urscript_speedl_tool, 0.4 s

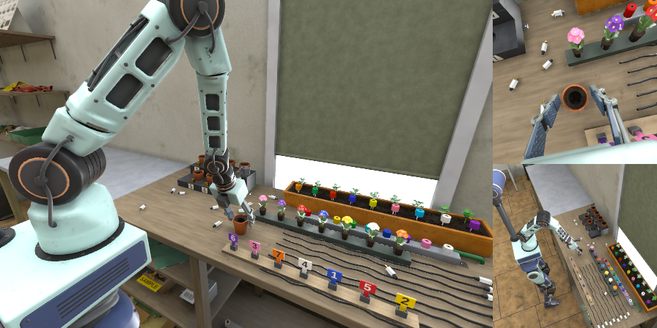R -23 457 693, 21 91 37, 87 0 -49, 71. Base. Camera 516, 0 35 94, 100 1 0

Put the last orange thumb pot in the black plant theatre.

speedl(in_tool([-0.001, 0.000, 0.005, 0.00, 0.00, 0.00]), a=5)
rq_move(165)
set_base([0.000, 0.000, 0.000])
